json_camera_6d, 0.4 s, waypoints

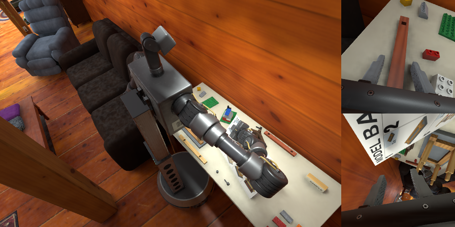R 386 73 1229, -4 -27 96, -51 83 22, 49. L 82 -58 1743, 66 -18 73, 71 46 -53, 53. Base. Camera 2105, -19 -61 -77
{"right": {"position": [0.386, 0.073, 1.229], "rotation": [0.859, 0.482, 0.170, -0.510, 0.832, 0.217], "gripper": 0.049}, "left": {"position": [0.082, -0.058, 1.743], "rotation": [0.237, -0.869, -0.434, 0.710, 0.460, -0.533], "gripper": 0.053}, "base": [0.000, 0.000, 0.000]}

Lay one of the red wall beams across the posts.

{"right": {"position": [0.385, 0.074, 1.229], "rotation": [0.859, 0.482, 0.170, -0.510, 0.832, 0.217], "gripper": 0.049}, "left": {"position": [0.082, -0.058, 1.743], "rotation": [0.225, -0.873, -0.432, 0.711, 0.451, -0.540], "gripper": 0.013}, "base": [0.000, 0.000, 0.000]}
